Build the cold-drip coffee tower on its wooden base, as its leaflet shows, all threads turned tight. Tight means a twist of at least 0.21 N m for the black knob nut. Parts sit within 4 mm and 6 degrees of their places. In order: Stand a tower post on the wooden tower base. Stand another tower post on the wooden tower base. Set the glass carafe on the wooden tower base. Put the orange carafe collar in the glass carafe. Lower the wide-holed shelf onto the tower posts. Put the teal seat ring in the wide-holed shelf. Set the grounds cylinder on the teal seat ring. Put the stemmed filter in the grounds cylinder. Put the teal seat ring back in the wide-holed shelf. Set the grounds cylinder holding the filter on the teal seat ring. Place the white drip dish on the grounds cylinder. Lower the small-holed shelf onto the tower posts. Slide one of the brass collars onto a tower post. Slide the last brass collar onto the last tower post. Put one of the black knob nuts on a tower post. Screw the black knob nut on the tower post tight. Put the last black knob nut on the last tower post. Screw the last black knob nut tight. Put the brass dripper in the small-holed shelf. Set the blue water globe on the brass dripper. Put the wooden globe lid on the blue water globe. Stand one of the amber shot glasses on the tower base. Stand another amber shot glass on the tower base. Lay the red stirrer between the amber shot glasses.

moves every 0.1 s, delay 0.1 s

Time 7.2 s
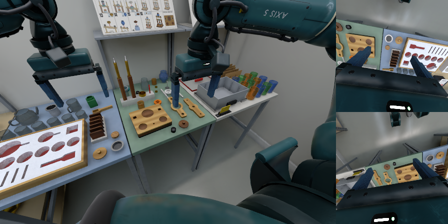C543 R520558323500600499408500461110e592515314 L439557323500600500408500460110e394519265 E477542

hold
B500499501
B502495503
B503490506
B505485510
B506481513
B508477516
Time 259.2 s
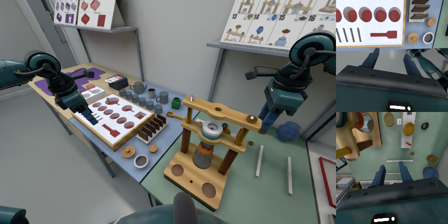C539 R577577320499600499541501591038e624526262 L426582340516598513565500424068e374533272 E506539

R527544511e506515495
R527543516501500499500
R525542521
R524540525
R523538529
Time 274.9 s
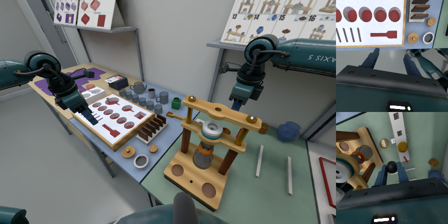C539 R558570333501600500560499580027e609517278 L426582340516598513565500424068e374533272 E506539

R486454476500486500500
R488456472499486500500
R491459467499486500500
R493462463499486501500e505484483
R495467461500487501500
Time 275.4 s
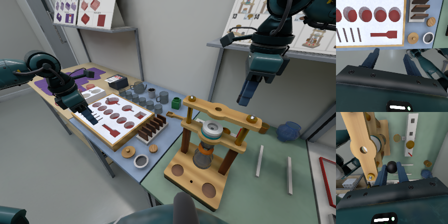C539 R552545315500600501534499594027e610508272 L426582340516598513565500424068e374533272 E506539

R497473462500488500500
R498486470499491500500
R498498479499494500500
R499506489499496500500
R500509496
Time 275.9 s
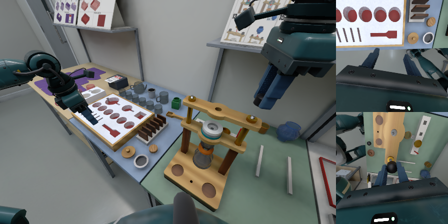C539 R551541303500600501522499598027e613506266 L426582340516598513565500424068e374533272 E506539

R500507500
R500503501
hold
R500501500
hold
hold
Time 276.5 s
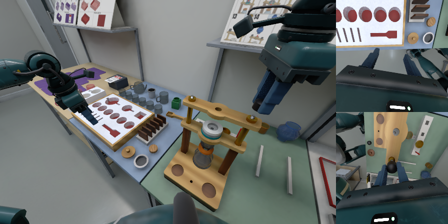C539 R551543303500600500521500598027e613507266 L426582340516598513565500424068e374533272 E506539

hold
R500501500
R499503500
R499505500
R499506500499500500500
R499506500
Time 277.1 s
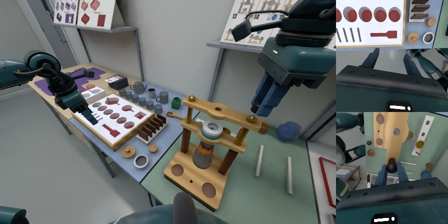C539 R551545303500600500521500598027e613508267 L426582340516598513565500424068e374533272 E506539

R499506500
R499505500500500499500
R500504500
hold
R500503500
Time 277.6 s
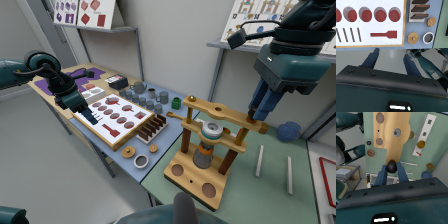C539 R550547303501600499521500598027e613508267 L426582340516598513565500424068e374533272 E506539

R500504500
R500505500
R500505500
R500500500
hold
hold
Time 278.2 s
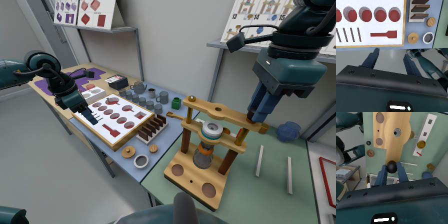C539 R550549303501600499521500598027e614509268 L426582340516598513565500424068e374533272 E506539

hold
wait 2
R501500500499521500500
R501500500499543500500
R500500500500552500500e498489493
R500500499500553500500
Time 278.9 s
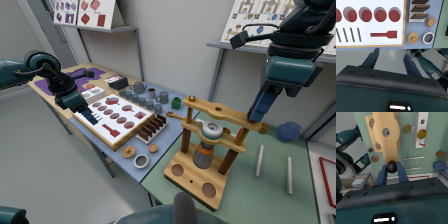C539 R550549303500600499566501575027e613506266 L426582340516598513565500424068e374533272 E506539

R500500499500553499500
R501500500500552499500e497489493
R501500500500552499500
R501500500500553499500
R500500500500553499500e495487492
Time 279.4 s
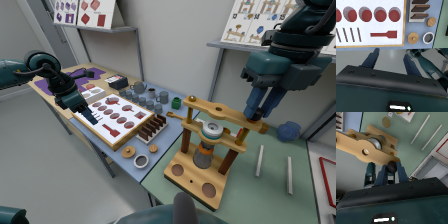C539 R550549303499600498597500477027e612501262 L426582340516598513565500424068e374533272 E506539

R500500500500553499500
R501500500500553498500
R501500500500552498500e493486492
R501500500499552499500
R501500500499553499500
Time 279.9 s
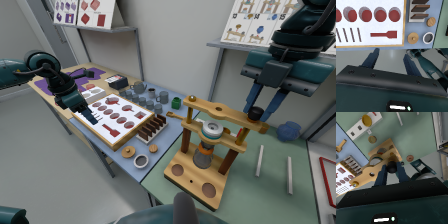C539 R550549303499600499536499407027e609494258 L426582340516598513565500424068e374533272 E506539

R501500500500553499500e491485490
R500500500500549499500
R500500500500531500500
R500500500500511500500
R501500500500502500500
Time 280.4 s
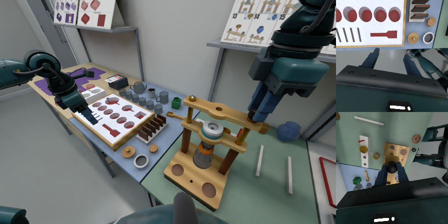C539 R550549303500600499480499402027e606489254 L426582340516598513565500424068e374533272 E506539

hold
R500500500500500500510
R500500500500500500507
R500500500500496500500
R500500500500477500500
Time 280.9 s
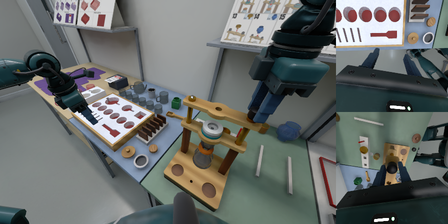C539 R550549303500600499481499402034e606490254 L426582340516598513565500424068e374533272 E506539

R500500500500458500500
R500500500500448500500e507511509
R500500500500446500500
R499500500500446500500
R500501500500446500500
